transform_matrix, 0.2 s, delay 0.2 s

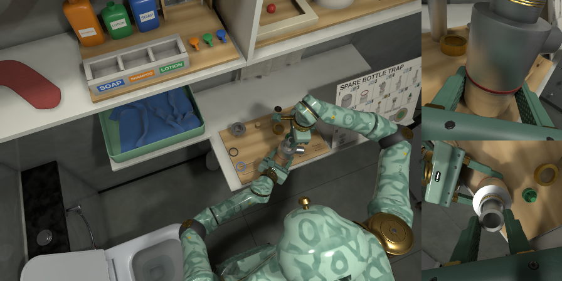R 470 -229 985, 0 -1 -100, 94 -34 0, 31. L 468 -226 845, 55 -80 -24, -83 -56 -1, 61. Base. Camera 163 199 1898, 41 -14 -90, -35 -94 -1
right matrix: 0.336 0.942 -0.003 0.470 0.942 -0.336 -0.012 -0.229 -0.013 0.001 -1.000 0.985; gripper: 0.031
left matrix: 0.130 -0.825 0.550 0.468 -0.201 -0.565 -0.800 -0.226 0.971 -0.006 -0.239 0.845; gripper: 0.061
base: 0.000 0.000 0.000

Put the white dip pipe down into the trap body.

right matrix: 0.336 0.942 -0.003 0.470 0.942 -0.336 -0.012 -0.229 -0.012 0.001 -1.000 0.959; gripper: 0.025
left matrix: 0.128 -0.825 0.551 0.468 -0.200 -0.565 -0.800 -0.226 0.971 -0.008 -0.237 0.845; gripper: 0.052
